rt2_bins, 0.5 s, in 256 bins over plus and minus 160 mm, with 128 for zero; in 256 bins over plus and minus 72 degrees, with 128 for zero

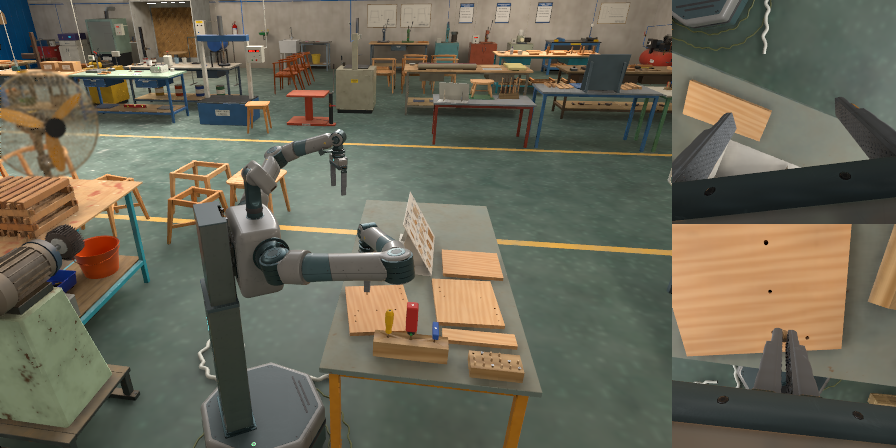R 454 -172 148, 0 0 -100, -50 -86 0, 6. L 561 417 358, 0 0 -100, 0 100 0, 128. Base. Camera -230 -1623 1220, 32 84 -44, 93 -36 -1

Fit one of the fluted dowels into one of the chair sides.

0 115 149 73 128 128 128 255 128 128 128 128 128 128 0 128 128 128
